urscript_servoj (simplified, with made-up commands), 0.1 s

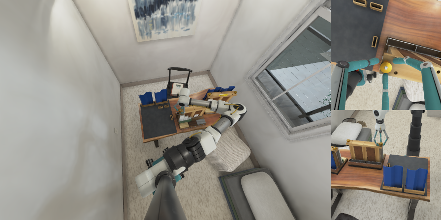R joints 33 86 -49 130 77 -80 167, 389 -423 1007, 1 0 -100, -56 -83 0, 40, tips 0 -26 199, 22 14 199, -25 13 199. Torso joints 509. Base. Camera 28 -43 2013, 39 -22 -89, -50 -86 0
servoj([0.5808, 1.5052, -0.8561, 2.2656, 1.3389, -1.3972, 2.9190])
rq_move(196)
set_thumb([0.000, -0.026, 0.199])
set_index([0.022, 0.014, 0.199])
set_middle([-0.025, 0.013, 0.199])
set_torso([0.509])
set_base([0.000, 0.000, 0.0000])

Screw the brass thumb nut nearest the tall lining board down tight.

servoj([0.5806, 1.5047, -0.8561, 2.2655, 1.3387, -1.3976, 2.9177])
rq_move(192)
set_thumb([0.000, -0.027, 0.199])
set_index([0.024, 0.014, 0.199])
set_middle([-0.024, 0.013, 0.199])
